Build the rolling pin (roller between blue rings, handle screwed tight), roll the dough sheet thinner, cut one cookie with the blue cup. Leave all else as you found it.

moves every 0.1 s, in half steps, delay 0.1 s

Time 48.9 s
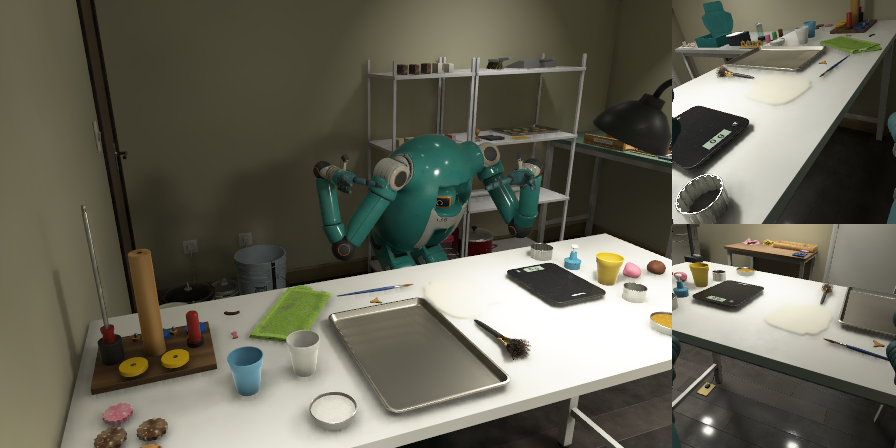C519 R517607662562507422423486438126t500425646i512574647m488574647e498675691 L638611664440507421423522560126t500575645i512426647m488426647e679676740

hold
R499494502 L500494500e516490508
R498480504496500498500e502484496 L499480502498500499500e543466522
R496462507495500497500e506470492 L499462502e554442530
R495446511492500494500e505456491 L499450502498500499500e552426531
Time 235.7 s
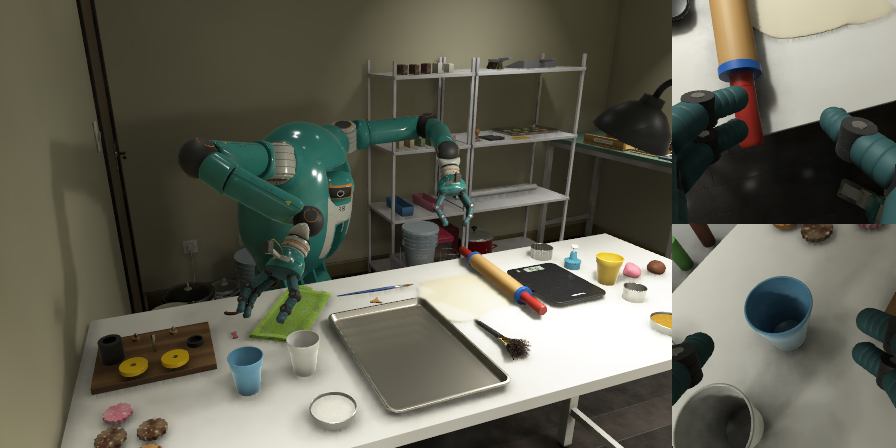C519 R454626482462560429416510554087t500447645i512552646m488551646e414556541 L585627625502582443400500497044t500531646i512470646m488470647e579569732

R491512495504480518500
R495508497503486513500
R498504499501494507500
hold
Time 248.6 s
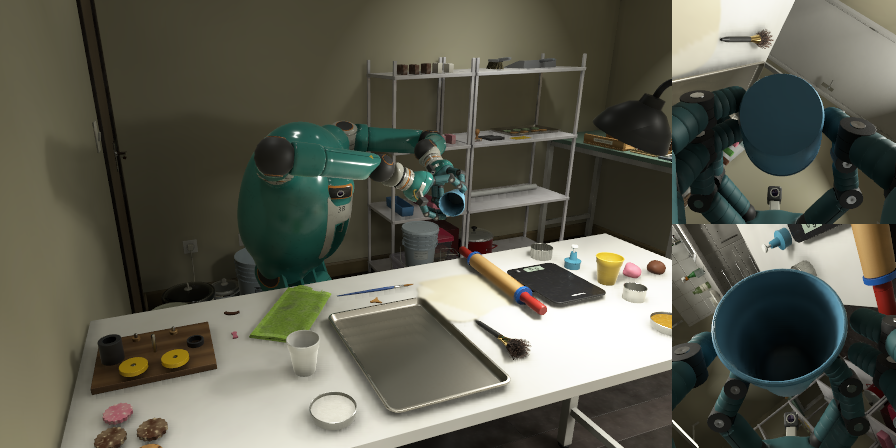C519 R572598585585547524448582524080t500451646i512548647m488548646e460554533 L577599594522540411552418476044t500530645i512470646m488467647e580583719

R461478489
R450470484
R446470482 L500500500
R444472478497502501500 L502504496504504493500e500486496
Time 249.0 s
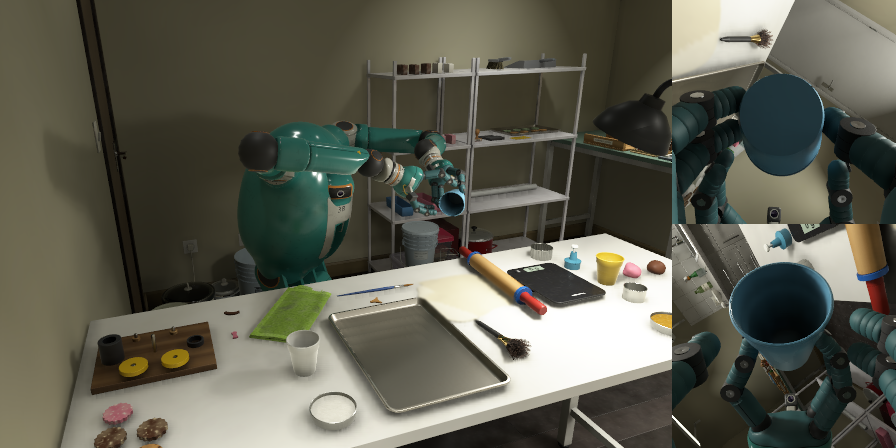C519 R561592581585547524448582524080t500451646i512548647m488548646e447551534 L577599594522540411552418476044t500530645i512470646m488467647e580583719

R442478473495504504500 L501510489507508486500
R439488456488506510500 L501512485513512480500
R437498439481510515500 L500518482516516477500
R435504429477514520500 L500518478516518472500
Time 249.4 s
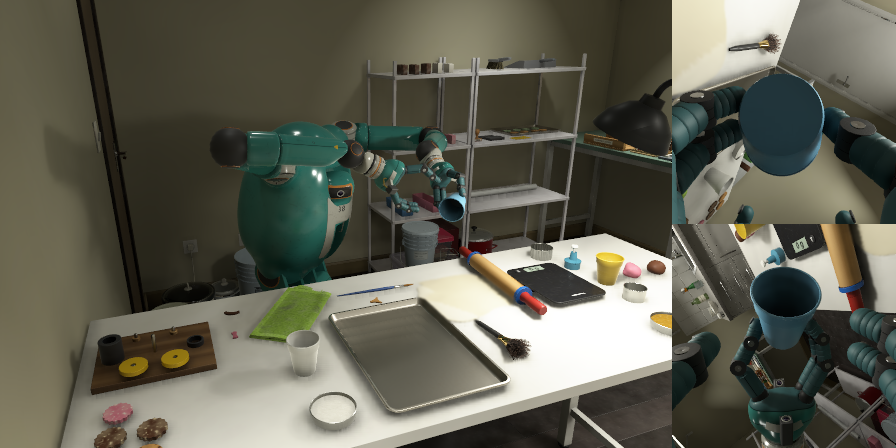C519 R548590572583554515444580520080t500451646i512548647m488548646e430550537 L577602591520545413538414464044t500530645i512470646m488467647e581577715

R435506424474514520500 L502520479517518471500
R437508425475514519500 L501520480519518472500e498460470
R437508425475514519500 L499520479518518473500e494460468
R435510424474516520500 L502520479517518471500e493466465
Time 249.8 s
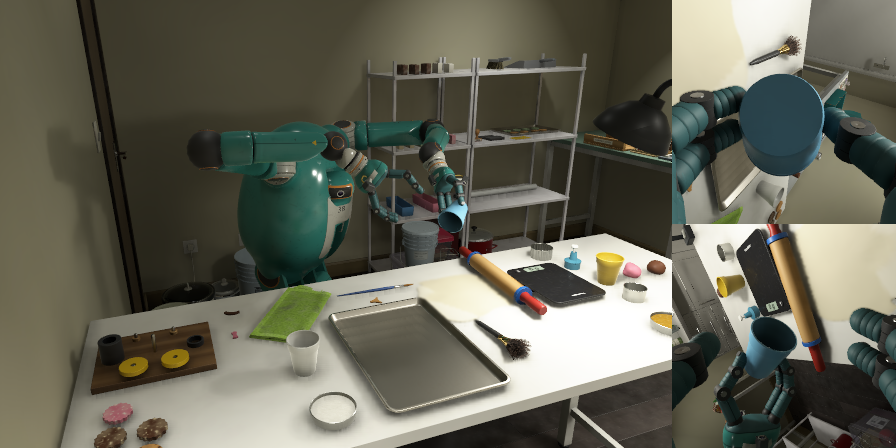C519 R533592555574567495434574512080t500451646i512548647m488548646e417552541 L577607587519552417513415449044t500530645i512470646m488467647e580570708

R437508425475516519500 L502518479517518471500
R441508432477514520500e466516514 L499522479518516473500
R447506437478512516500 L499518479517516471500
R458506450482510513500 L501520480517518471500
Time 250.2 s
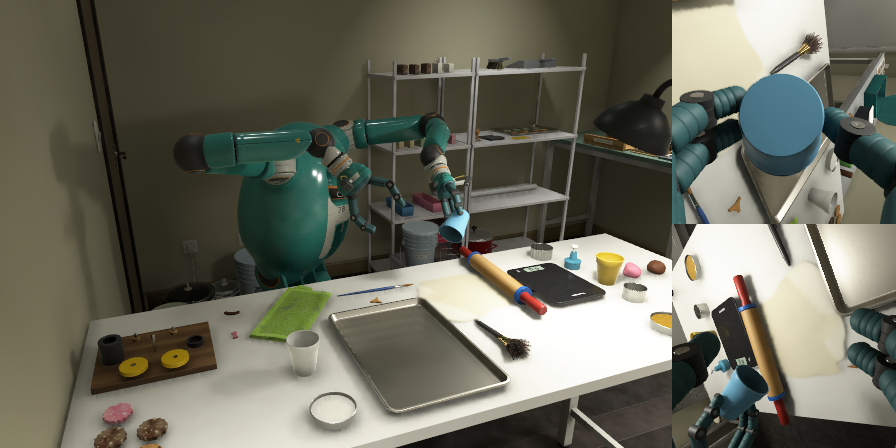C519 R518594537562573473425566506080t500451646i512548647m488548646e409554545 L577613582520559422483424437044t500530645i512470646m488467647e578564700

R469504464488508510500 L500518478519518472500
R485502481493504505500 L502520479519518472500
L499520479516518472500
L499520479516516472500e480480461
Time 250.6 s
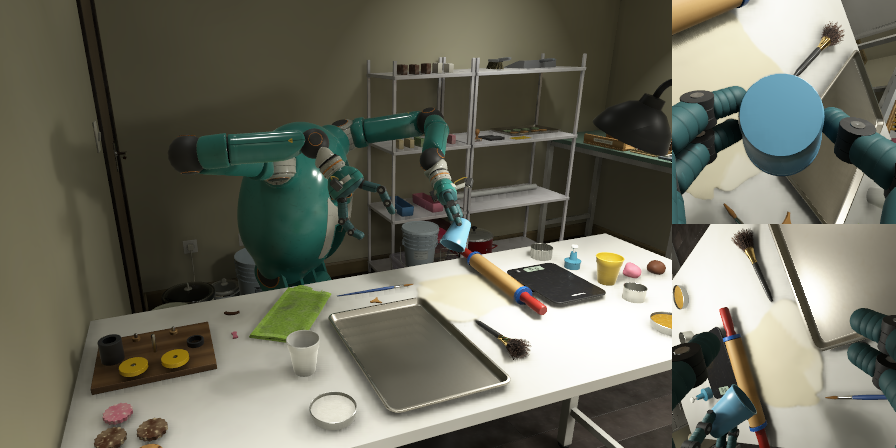C519 R515594534559574469423563505080t500451646i512548647m488548646e407555546 L578616578523564427462437433044t500530645i512470646m488467647e575559692

L499520479517516471500
L499520479519518472500
L499524479519518472500
R500500500 L500520478517518471500
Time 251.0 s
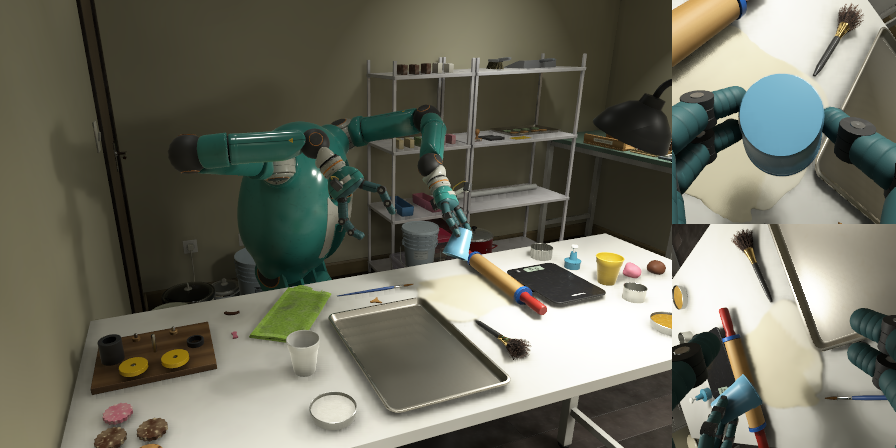C519 R516594534559574469423563505080t500451646i512548647m488548646e407554546 L578622572529569433438460432044t500530645i512470646m488467647e570556682

L501520480516518472500
L501520480516518472500
L499518479516516472500
L499520479518516473500
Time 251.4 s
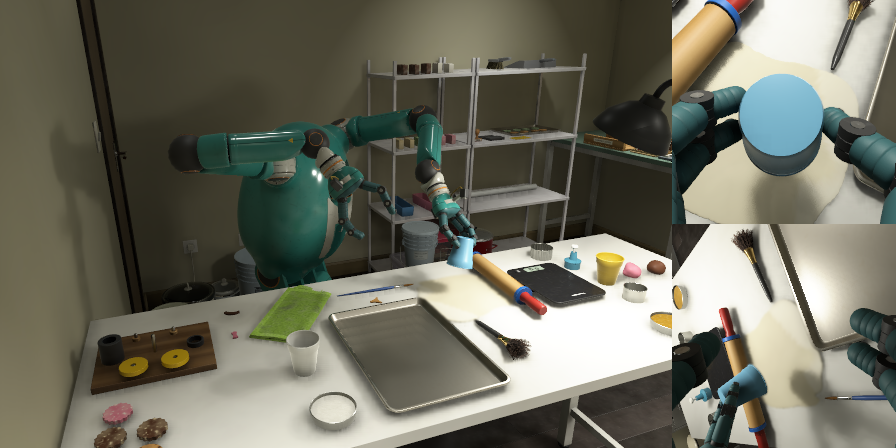C519 R515594534559574469423563505080t500451646i512548647m488548646e407554546 L578626569534570437425480437044t500530645i512470646m488467647e565556674

L498518481515516474500
L499514484513512480500
L501510489510508485500
L500506496
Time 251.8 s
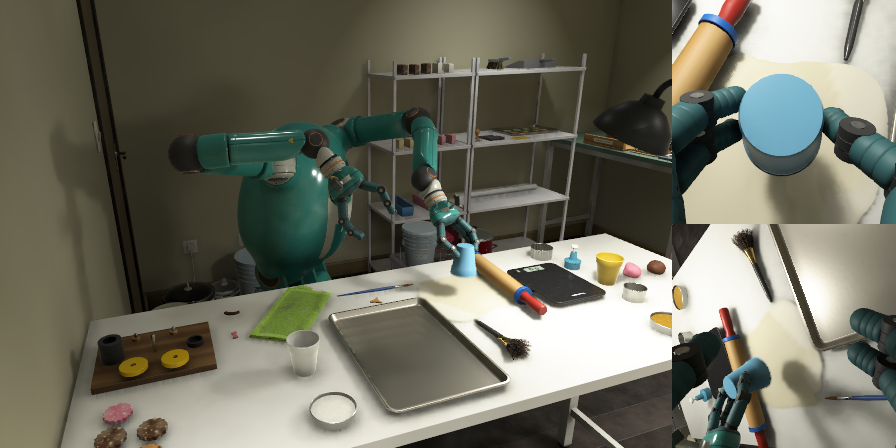C519 R515594534559574469423563505080t500451646i512548647m488548646e407554546 L578629565539571441417499444044t500530645i512470646m488467647e560556667

L500502500501502498500
hold
L500500500
L498502499
L498518499503500499500
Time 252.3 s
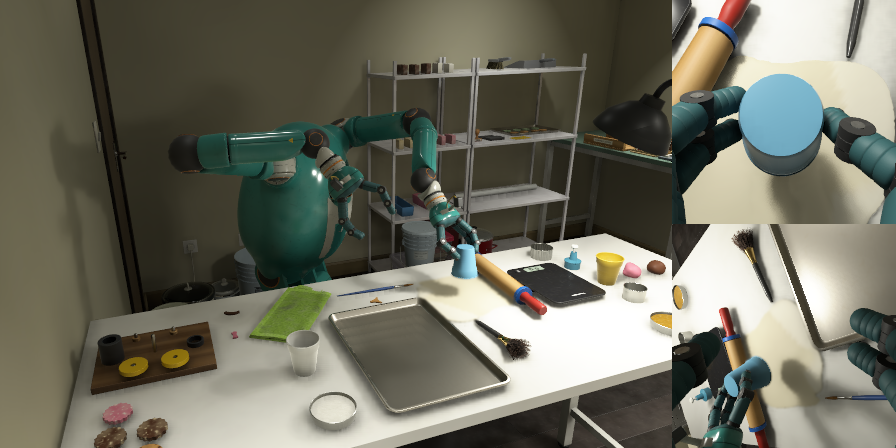C519 R516594534559574469423563505080t500451646i512548647m488548646e407554546 L578629565539571441417500445044t500530645i512470646m488467647e560557667

L499536497505500498500
L501542498507500499500e489520481
L501538498506500501500
L498534499
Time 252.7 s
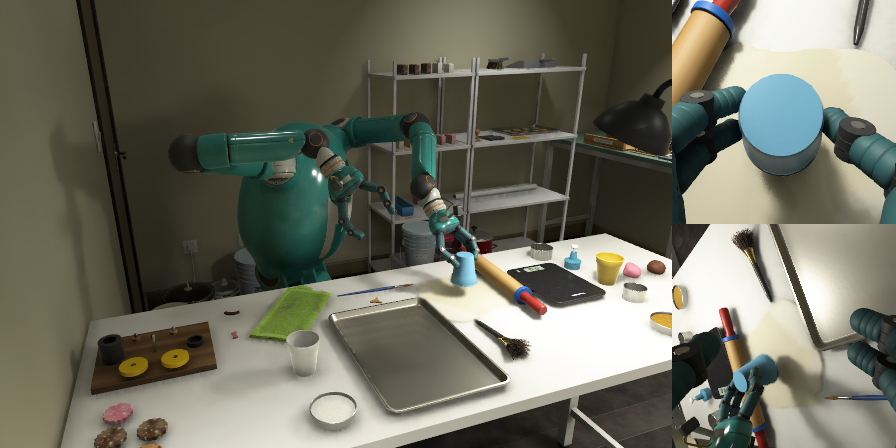C519 R516594534559574469423563505080t500451646i512548647m488548646e407554546 L578637565539573444417503445044t500530645i512470646m488467647e558561664

L500532500
L500522500
L500514500
L500512500
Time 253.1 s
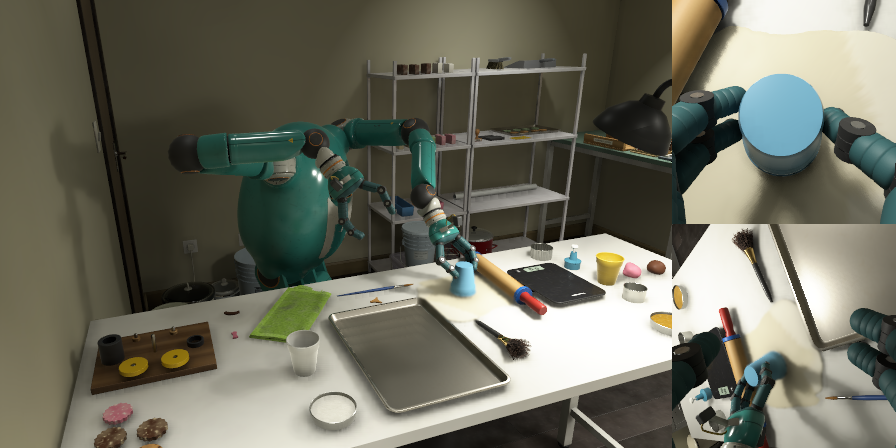C519 R516594534559574469423563505080t500451646i512548647m488548646e407554546 L578642565539574445417503445044t500530645i512470646m488467647e558565663

L500512500
L500512500
L499516502
L497520501
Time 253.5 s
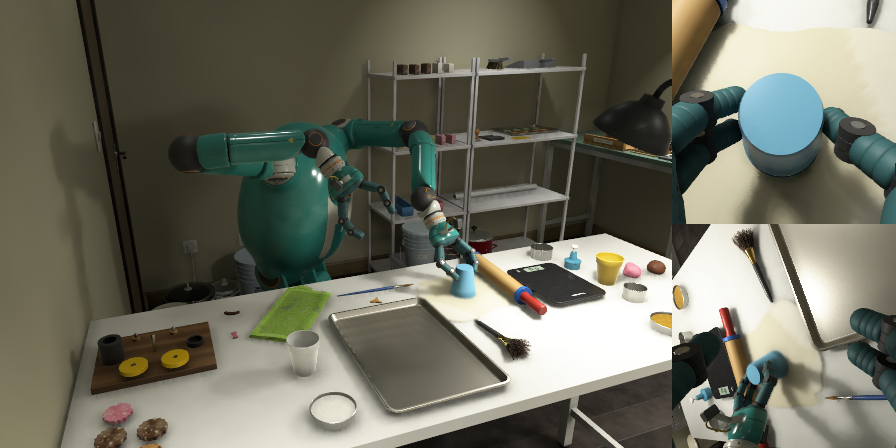C519 R515594534559574469423564505080t500451646i512548647m488548646e407554546 L578644565540573444417503445044t500530645i512470646m488467647e558566663

L496524503
hold
L497520501502500501500
hold
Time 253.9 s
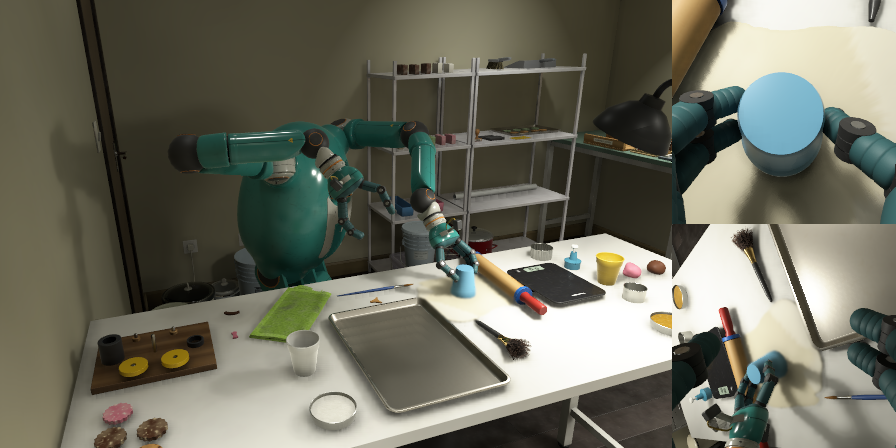C519 R515594534559574469423563505080t500451646i512548647m488548646e407554546 L578645565540573444417503445044t500530645i512470646m488467647e558567663

Li500512498
hold
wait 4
L497508501
L497496501
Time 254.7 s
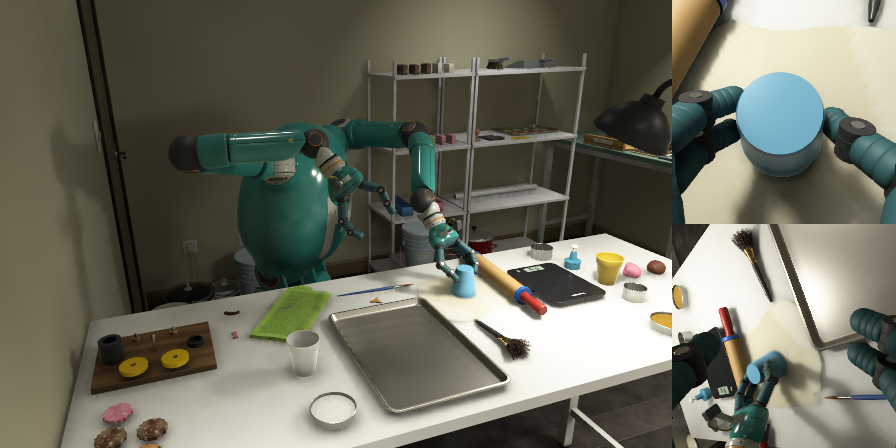C519 R515594534559574469423563505080t500451646i512548647m488548646e407554546 L578644565540573444417503445045t500530645i512469646m488466647e558566663

L497482501
L498468504
L495464518
L490472537
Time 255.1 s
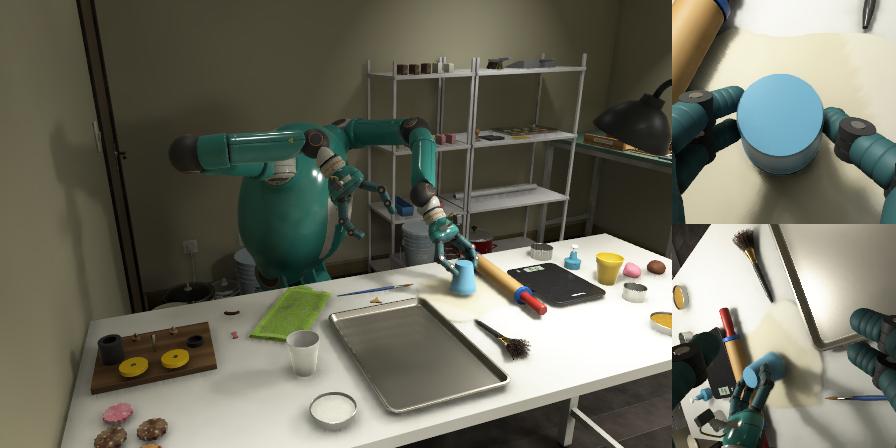C519 R515594534559574469423564505080t500451646i512548647m488548646e407554546 L577638568540573445417503445045t500530645i512470646m488466647e559561665

L486482558
L484494575e526462549
L481500582
L480502584
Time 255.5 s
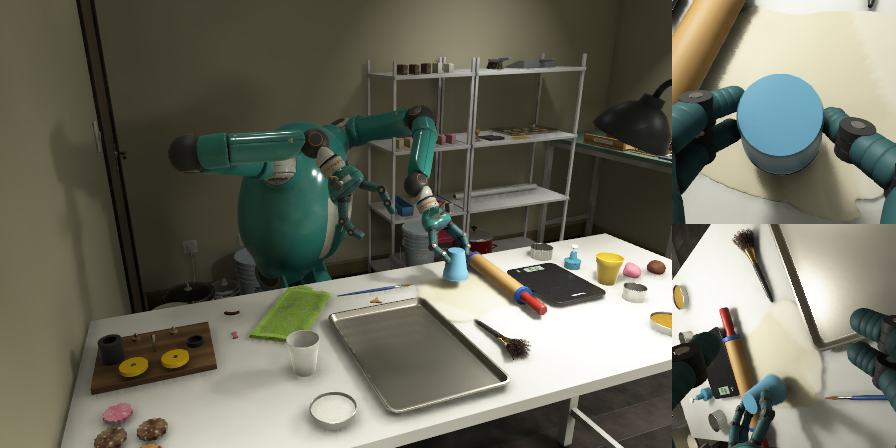C519 R515594534559574469423564505080t500451646i512548647m488548646e407554546 L573636584540573444417503445045t500530645i512470646m488466647e565553675

L478506583
L480504579
L483508568e518490540
L487512552
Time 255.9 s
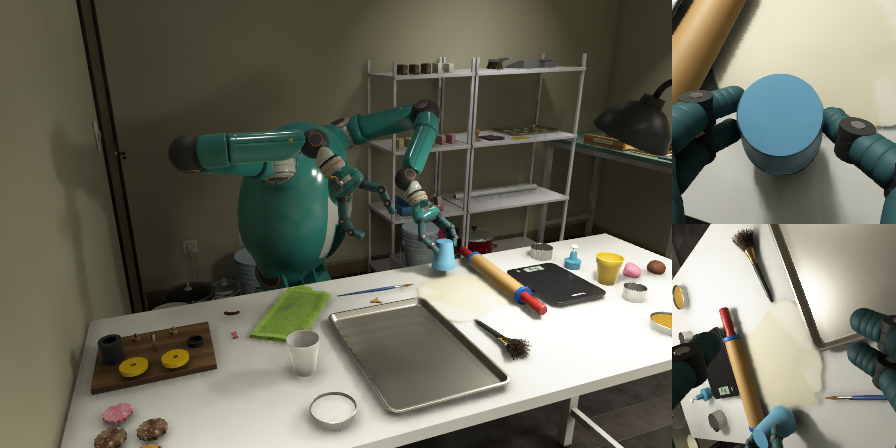C519 R516594534559574469423564505080t500451646i512548647m488548646e407554546 L569637599540573444417503445045t500530645i512470646m488466647e571551687

L493520528
L499526511
L499526502
L500520500
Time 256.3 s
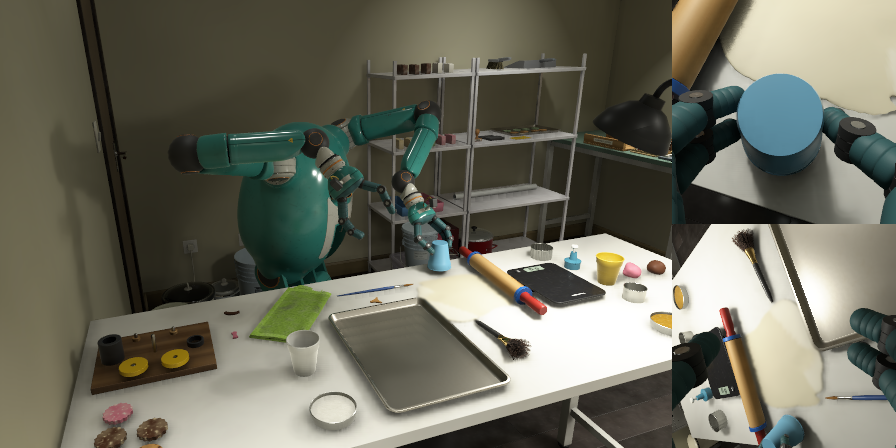C519 R515594534559574469423564505080t500451646i512548647m488548646e407554546 L568642603540573445417503445045t500530645i512470646m488466647e572554689

L500512500
hold
hold
hold
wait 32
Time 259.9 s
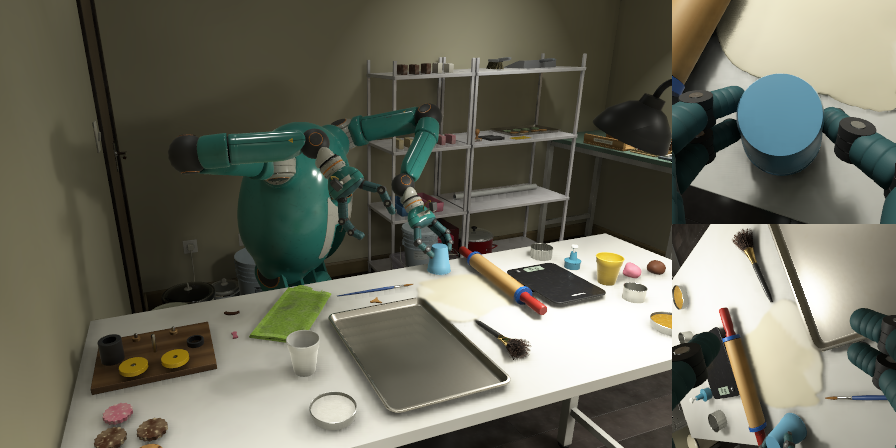C519 R515594534559574469423563505080t500451646i512548647m488548646e407554546 L568643603540573445417503445045t500530645i512470646m488466647e572556688

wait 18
L500490500
L498480499
L490474497
L477476493
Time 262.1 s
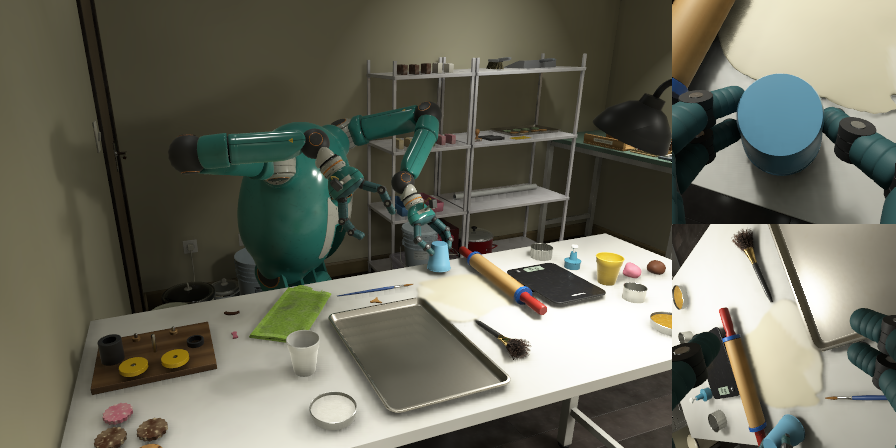C519 R516594534559574469423563505080t500451646i512548647m488548646e407554546 L568640603540573445417503445045t500530645i512470646m488466647e572553689

L456484484e481484470
L438494475
L430500474
L430502475
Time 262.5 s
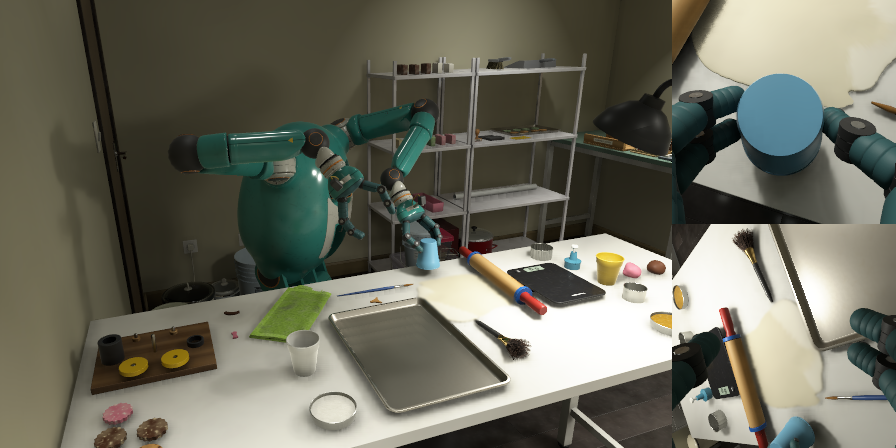C519 R515594534559574469423563505080t500451646i512548647m488548646e407554546 L554638597540573445417503445045t500530645i512470646m488466647e567552680

L434500475
L438502477e468502452
L451508482
L468514488
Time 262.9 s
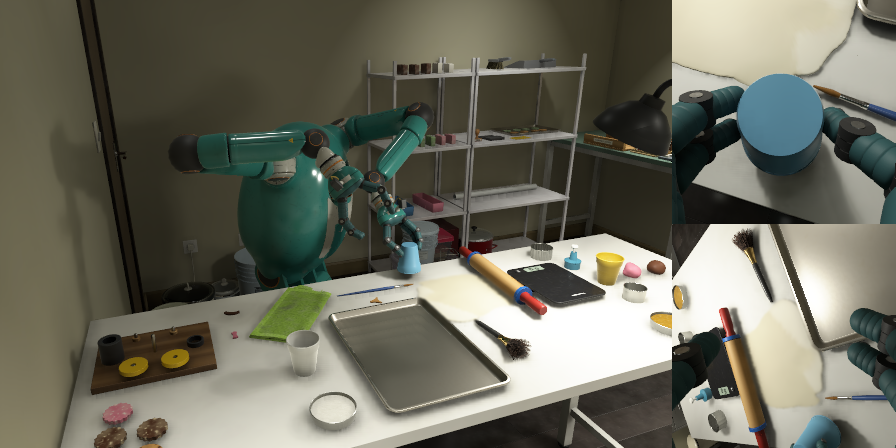C519 R515594534559574469423564505080t500451646i512548647m488548646e407554546 L541639593540573445417504445045t500530645i512470646m488466647e561553670

L485524495
L496524498
L500516500
hold
